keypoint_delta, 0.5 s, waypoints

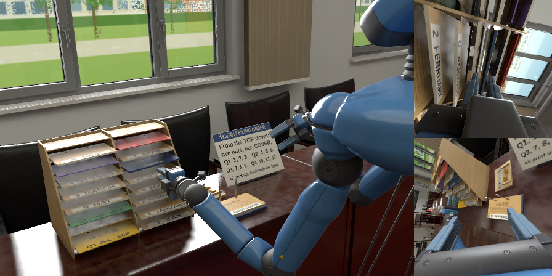R 250 478 1472, -86 51 0, 42 69 59, 94. L -177 544 1334, -56 0 83, 0 -100 0, 20. Base. Camera 1509, -1 30 95, 100 3 0

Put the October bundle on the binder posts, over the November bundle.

R500500500 L484521525 B500500500
